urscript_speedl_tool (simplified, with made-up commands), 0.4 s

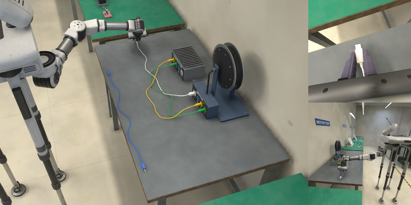R -132 1182 1876, -15 77 63, 97 -1 24, 16. Base. Camera 1222, -1 69 73, 100 1 0

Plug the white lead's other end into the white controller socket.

speedl(in_tool([-0.096, 0.046, -0.183, -0.42, 0.00, 0.50]), a=5)
rq_move(255)
set_base([0.000, 0.000, 0.000])
